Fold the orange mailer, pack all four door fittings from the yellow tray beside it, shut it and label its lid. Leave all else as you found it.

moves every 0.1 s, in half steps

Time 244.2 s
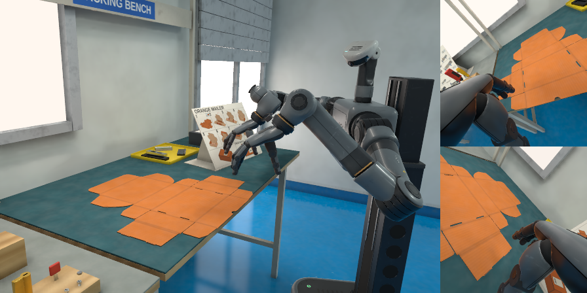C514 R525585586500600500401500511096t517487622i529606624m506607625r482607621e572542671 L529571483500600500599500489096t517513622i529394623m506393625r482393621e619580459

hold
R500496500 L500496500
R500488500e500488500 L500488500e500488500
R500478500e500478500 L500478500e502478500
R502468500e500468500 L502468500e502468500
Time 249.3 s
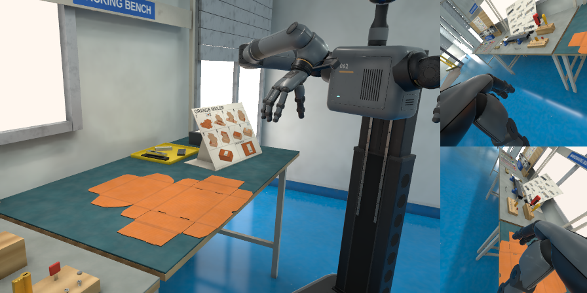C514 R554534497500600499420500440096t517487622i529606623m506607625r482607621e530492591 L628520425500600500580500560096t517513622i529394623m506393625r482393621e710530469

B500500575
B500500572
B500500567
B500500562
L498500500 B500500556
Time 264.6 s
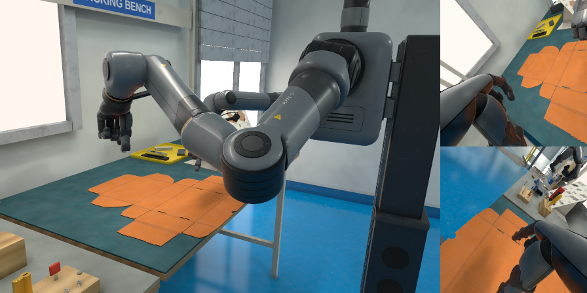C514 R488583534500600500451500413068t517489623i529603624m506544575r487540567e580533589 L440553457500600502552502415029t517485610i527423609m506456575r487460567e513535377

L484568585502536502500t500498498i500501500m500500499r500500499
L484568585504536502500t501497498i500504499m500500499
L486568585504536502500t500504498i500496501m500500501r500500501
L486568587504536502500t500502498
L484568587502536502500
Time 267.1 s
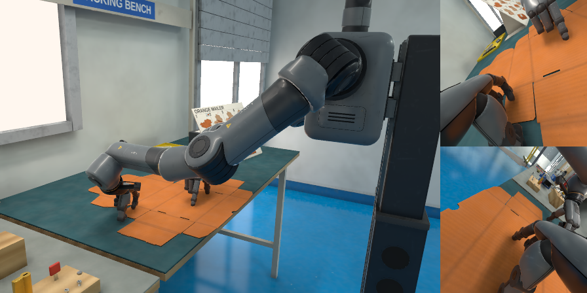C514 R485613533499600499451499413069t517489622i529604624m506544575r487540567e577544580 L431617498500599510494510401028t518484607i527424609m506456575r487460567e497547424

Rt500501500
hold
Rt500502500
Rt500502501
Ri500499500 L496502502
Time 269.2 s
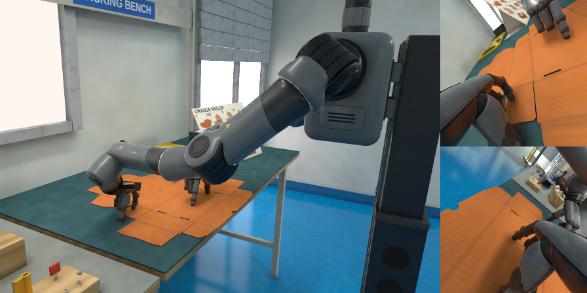C514 R485613533499600499451499413069t517488622i529603624m506544575r487540567e577544580 L431617499500600510495510401027t517483608i527424609m506456575r487460567e497547425

Ri499486503 L505506518
Ri499485503 L505506512
Lt501499500
R504520506 L503506510
Lt502498500
R505520508
L503506510502500500500
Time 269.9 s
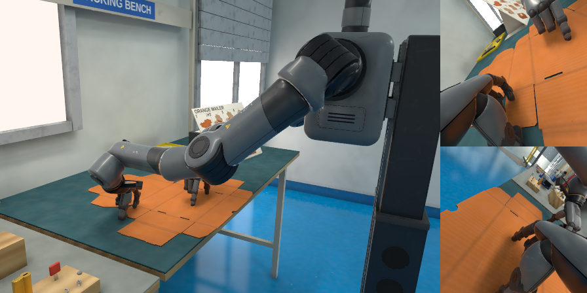C514 R485613532499600499452498413065t517490622i529601625m506544575r487540567e577544580 L432617500500600510495510401029t516485608i527424609m506456575r487460567e498547425

Rt500504501 L503500508514500499500t503497499
L500492504526500498500
L500490502532500496500
L500488502532500498500t503496498
L500488502532500498500
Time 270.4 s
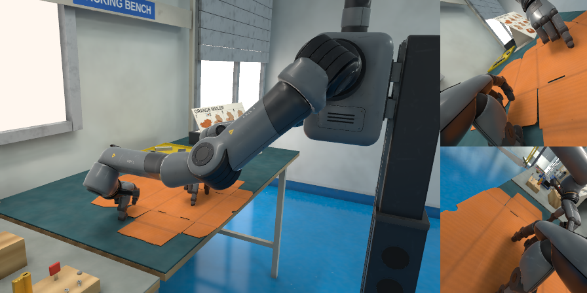C514 R485613532499600498451498413064t517491622i528600625m506544575r487540567e577544580 L432615500501595531494531405028t517484608i527424609m506456575r487460567e500550423

L500488500532500498500
R504520506 L500490500532498498500
L500492500532498498500
L500488502526500498500
L502484506516502499500
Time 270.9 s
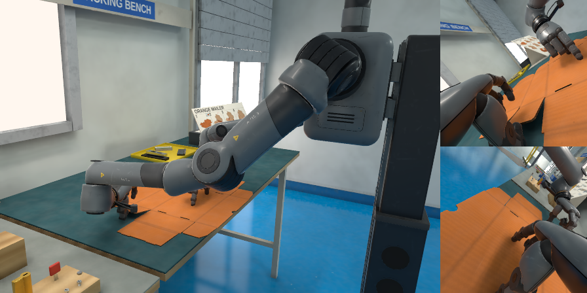C514 R485613532499600498451498413064t517491622i528600625m506544575r487540567e577544580 L432611500502583556495556417026t518482607i527424609m506456575r487460567e501551424

L503480510508500499500t500500501
L505478512504500498500
L503486510
hold
Lt499500500
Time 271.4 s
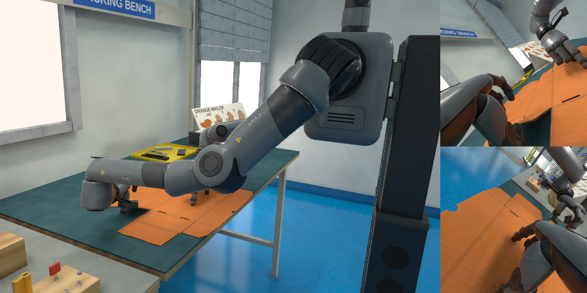C514 R485613532499600498451498413064t517491622i528600625m506544575r487540567e577544580 L433606502503581559496559419027t518483608i527424609m506456575r487460567e502552422

Lt499500500
hold
hold
L503492512
L508480522
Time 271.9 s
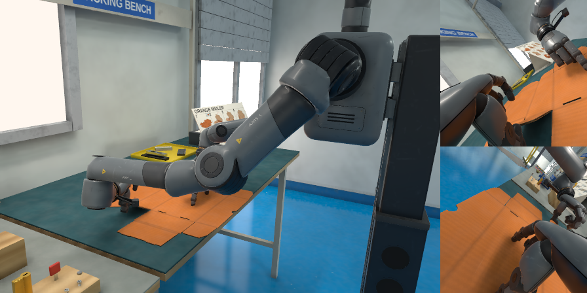C514 R485613532499600498451498413064t517491622i528599625m506544575r487540567e577544580 L433605502503581559496559419027t517483607i527424609m506456575r487460567e503552422

L512474529498500500500t501500500
L515472535496500500500
R505522508 L517476543492500501500
L522484549488500499500e498498496
L522498551484500499500e494496502
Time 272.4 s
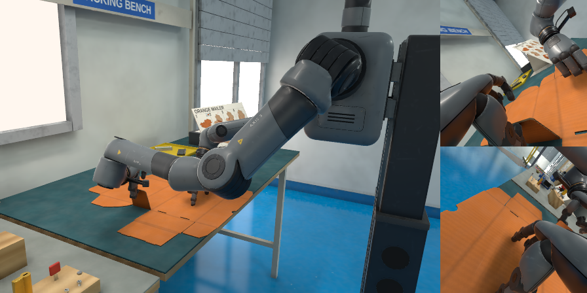C514 R485613532499600498451498413064t517491622i528599625m506544575r487540567e577544580 L438598512503585552496552415027t518483607i527424609m506456575r487460567e504553419

L520514551482500501500t500501500
L522528553480500501500
L522538553478500502500
Rt499503500 L520546549482500501500t500500501
L517550541488500501500
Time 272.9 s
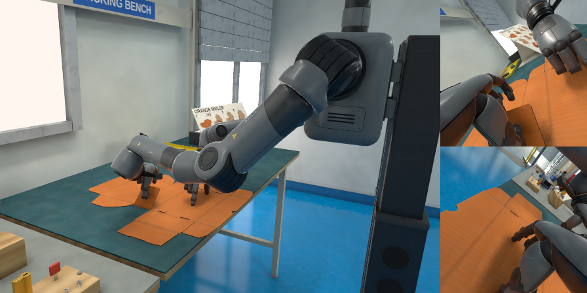C514 R485613532499600499451498413064t517491622i528600625m506544575r487540567e577544580 L444607525502593537495537407028t517484608i527424609m506456575r487460567e503553427

L512544529
Rt500504501 L506536522496500500500
L501520512
L498502500
L491472483504500500500
